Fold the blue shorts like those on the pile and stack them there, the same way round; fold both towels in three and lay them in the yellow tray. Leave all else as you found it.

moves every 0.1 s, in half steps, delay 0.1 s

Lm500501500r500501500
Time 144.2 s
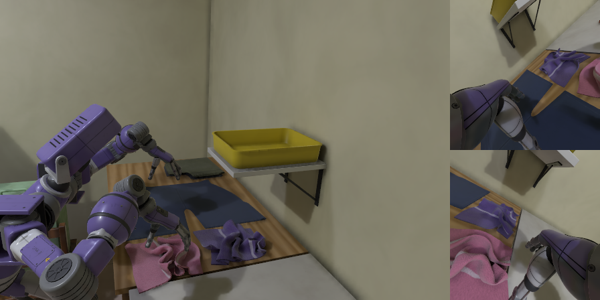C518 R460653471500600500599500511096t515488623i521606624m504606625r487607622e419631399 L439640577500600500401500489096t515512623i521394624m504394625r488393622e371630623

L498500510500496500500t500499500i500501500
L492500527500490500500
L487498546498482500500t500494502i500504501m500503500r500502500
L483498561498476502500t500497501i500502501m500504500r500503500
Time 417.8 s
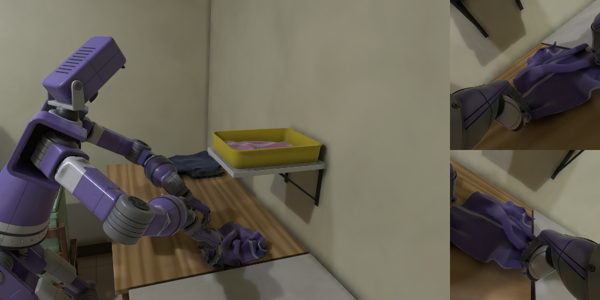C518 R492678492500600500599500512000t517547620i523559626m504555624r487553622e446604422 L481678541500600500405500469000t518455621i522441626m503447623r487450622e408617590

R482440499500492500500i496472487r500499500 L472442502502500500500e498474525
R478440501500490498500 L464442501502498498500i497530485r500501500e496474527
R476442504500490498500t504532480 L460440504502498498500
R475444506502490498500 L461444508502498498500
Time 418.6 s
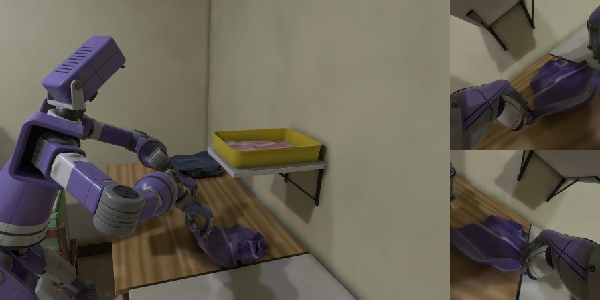C518 R484653494503600501597497524000t517548621i522560626m503555624r487551622e443593414 L467653544504600502406504468000t518455622i522441626m503449623r487451622e405609601

R483440521502494498500e507484505 L475440520m502509495
R485438522502494498500e509482505 L477438522502498498500
R485438522502496498500e512482512 L477438524502498498500
R484436527501496496500e517478516 L478438526502498498500
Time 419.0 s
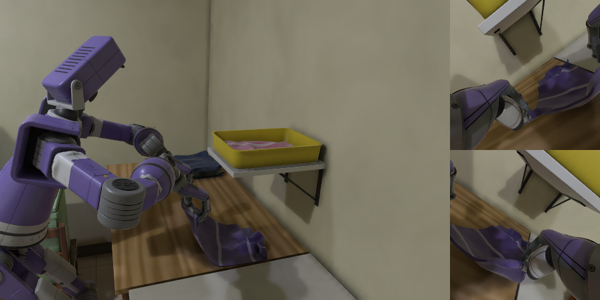C518 R480640499506600502596494528000t517548621i522560626m503554624r487551622e445589415 L463640548506600503406506466000t518455622i521441627m504449623r487451622e403603606

R484438527501494496500 L480438527502498498500
R486438528500494498500 L482438527501498496500
R488438528500494498500 L484438527e487462522
R488438528502496498500 L486438528502498498500
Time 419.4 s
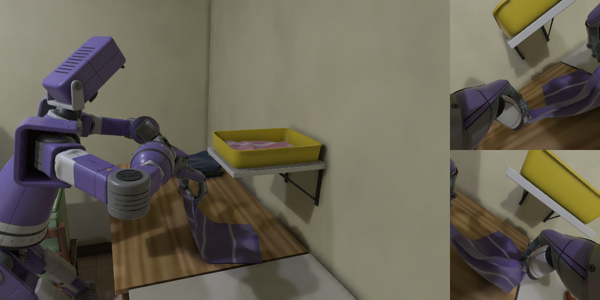C518 R477627504508600502594492532000t517548621i522560626m503554624r488551622e448585418 L458627554509600503407509465000t518455622i521441627m504449623r487451622e401597611

R488438528501496496500 L488436528502498498500
R488438528501498496500 L490438526502500498500
R490436528 L490436528501500496500e483462519
R490436528502500498500 L488436530501500496500e477444522
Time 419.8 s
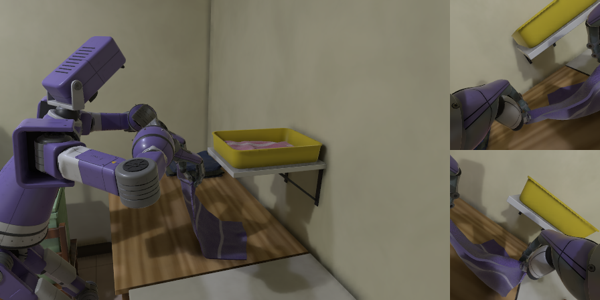C518 R475614510511599504593489534000t517548621i522560626m503554624r488551622e452580424 L456613560511599505407512465000t518455622i521441627m504449623r487451622e398590615

R490436528501500496500 L488436528501500496500e475440522
R488438528501498496500 L490438528502500498500
R490436528501498496500 L490436528502500498500
R490436530501500496500 L490436530501500496500e476464514
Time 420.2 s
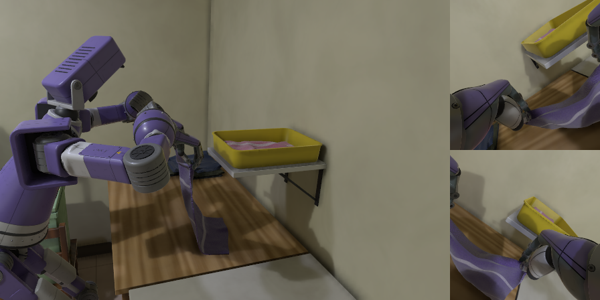C518 R473600516513599505593486534000t517548621i522560626m502554624r488551622e456574431 L454600566513599506407514465000t518455622i521441627m504449623r487451622e393579619

R490436530501500496500 L490436530501500496500e468452517
R488436530501500496500e508458537 L490436530501500496500e468454515
R490436530501498496500e505456536 L490436530501500496500e473464510
R492440529501498496500 L490438528e477470508
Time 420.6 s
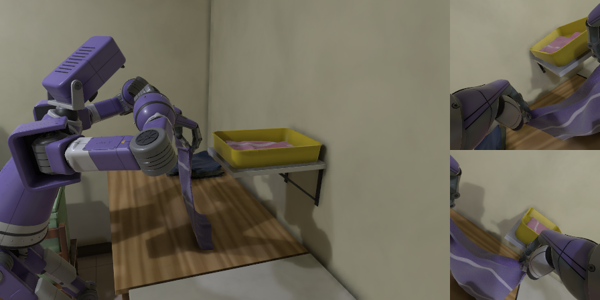C518 R471587522516599506592483534000t517548621i522560626m502554624r488551622e458566439 L452586572517598507408518465000t518455622i521441627m504449623r487451622e388571622

R494450525502500498500 L494448525502500498500
R495456521502500498500e496462525 L495454521
R496468517502500498500e492462513 L496470515502500498500
R498478510e493472505 L497478509
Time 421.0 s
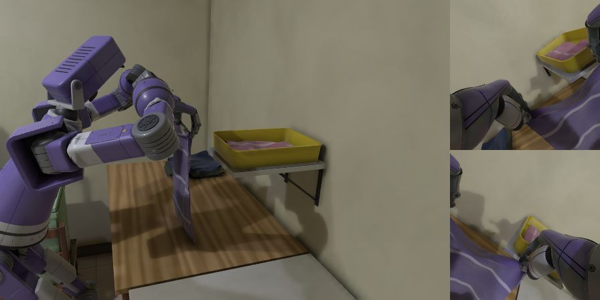C518 R470577527518598506592481535000t517548621i522560626m502554624r487551622e458558446 L451576577518598507408519466000t518455622i521441627m504449623r487451622e384566624

R497490505 L499490504
hold
R500500500
hold
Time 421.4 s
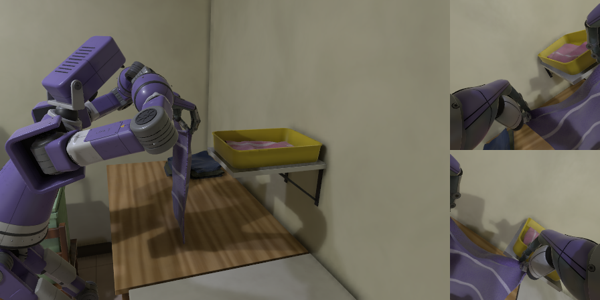C518 R469575528519598507592480534000t517548621i522560626m502554624r487551622e457555447 L450574578519598508408520466000t518455622i521441627m504449623r487451622e383565624

hold
L500500500
hold
hold
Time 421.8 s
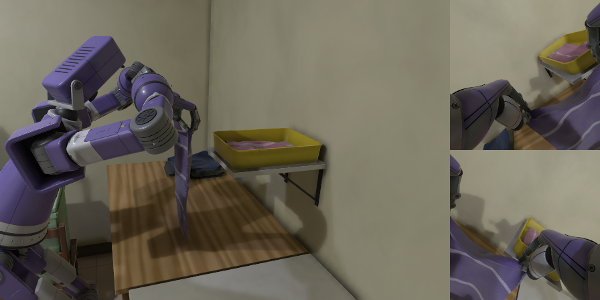C518 R469575528519598507592480534000t517548621i522560626m502554624r487551622e457555447 L450574578519598508408520466000t518455622i521441627m504449623r487451622e383565624

hold
hold
hold
hold
